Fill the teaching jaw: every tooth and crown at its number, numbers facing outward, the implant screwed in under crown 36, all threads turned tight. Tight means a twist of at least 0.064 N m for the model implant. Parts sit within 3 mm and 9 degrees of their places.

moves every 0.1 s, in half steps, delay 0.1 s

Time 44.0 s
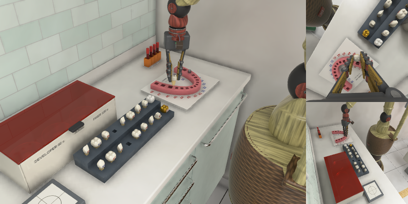C536 R529645504499600499401499485023e589508449

R575498618503468498500
R573500620502470499500
R572504613502474499500
R568508606503478498500
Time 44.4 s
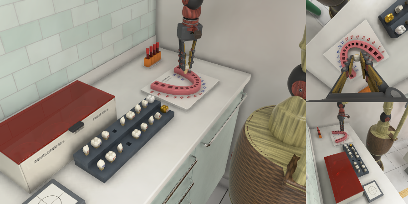C536 R542645524499600499406498467023e591510457

R555518586503482498500
R540528564503486498500
R522534533
R509532511
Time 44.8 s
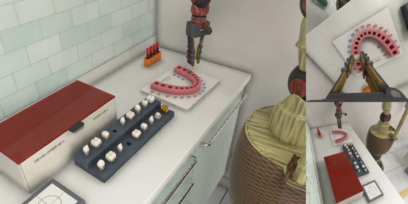C536 R552649541499600499410499456023e592514468

R501518497
R500504496
hold
hold
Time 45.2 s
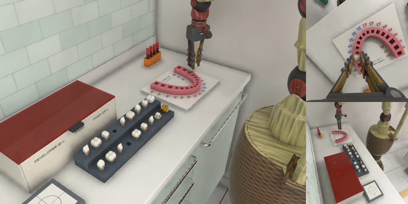C536 R552653541500600500410500456023e591516470

hold
hold
R500498496
hold
R500496496
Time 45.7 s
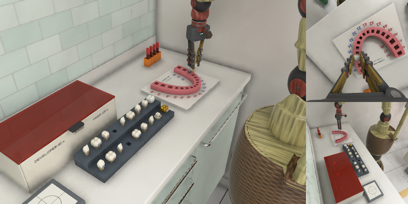C536 R552653541500600500410500456023e591516470

hold
hold
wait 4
R500512496
R500526496
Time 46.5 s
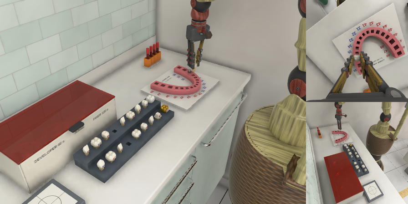C536 R552653541500600500410500456023e591516471

R500528496
R501520497
R501520497
R502526496
